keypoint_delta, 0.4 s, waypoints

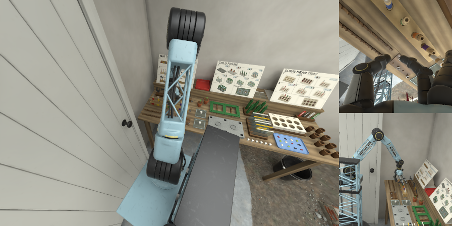R 21 729 760, -1 100 1, 91 0 42, 24, tips 0 -25 176, 30 124 157, 0 22 178, -30 124 157. Base. Head -63 49. Camera 873, 0 75 66, 100 0 0

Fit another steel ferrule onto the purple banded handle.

R569557404496499496504499499t500499500i500500500m500501500r500500500 B500500500 E500500
